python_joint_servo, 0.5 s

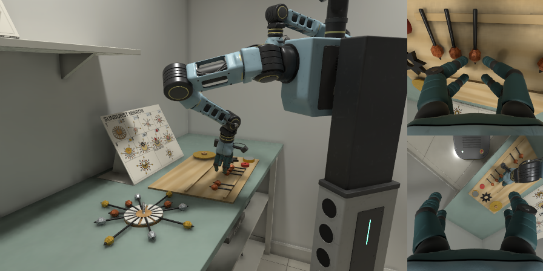R joints 114 10 -77 99 116 -102 5, 323 40 443, 0 0 -100, 0 100 0, 112, tips 19 -66 131, 19 66 131, -19 66 131, -19 -66 131. L joints 67 69 -113 128 -144 58 -143, 349 242 44, 26 -1 -96, -72 66 -21, 24, tips 19 20 131, 19 -20 131, -19 -20 131, -19 20 131. Torso joints 764. Base. Camera -693 732 464, 91 -35 -24, -36 -93 1
right.servo_j([1.986, 0.178, -1.343, 1.733, 2.033, -1.781, 0.082])
right.gripper.move(0.112)
right.move_thumb(0.019, -0.066, 0.131)
right.move_index(0.019, 0.066, 0.131)
right.move_middle(-0.019, 0.066, 0.131)
right.move_ring(-0.019, -0.066, 0.131)
left.servo_j([1.165, 1.203, -1.967, 2.232, -2.518, 1.007, -2.490])
left.gripper.move(0.024)
left.move_thumb(0.019, 0.020, 0.131)
left.move_index(0.019, -0.020, 0.131)
left.move_middle(-0.019, -0.020, 0.131)
left.move_ring(-0.019, 0.020, 0.131)
torso.move(0.764)
base.move(0.000, 0.000, 0.000)

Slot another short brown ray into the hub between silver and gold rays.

left.servo_j([1.136, 1.167, -1.974, 2.184, -2.548, 0.981, -2.466])
left.gripper.move(0.004)
left.move_thumb(0.019, 0.015, 0.131)
left.move_index(0.019, -0.015, 0.131)
left.move_middle(-0.019, -0.015, 0.131)
left.move_ring(-0.019, 0.015, 0.131)
